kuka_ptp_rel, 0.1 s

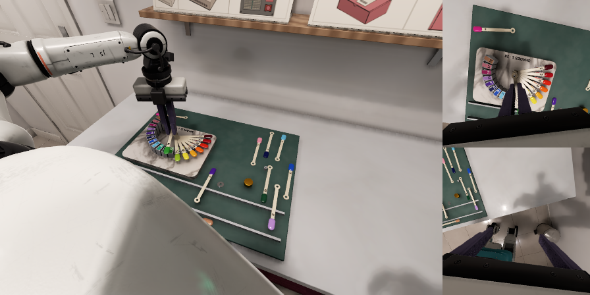R joints 117 42 -79 117 -58 105 -99, 326 -152 301, 0 0 -100, 0 -100 0, 128. L joints 69 91 -70 105 -90 89 58, 362 494 91, 0 0 -100, 68 -73 0, 8. Torso joints 391. Base. Camera 128 55 501, 50 48 -72, 69 -73 0

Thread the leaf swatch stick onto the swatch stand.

L: PTP_REL {A1 -0.72, A2 -0.05, A3 -0.58, A4 -0.03, A5 -0.36, A6 -1.26, A7 0.04}
L: GRIP(0.0)
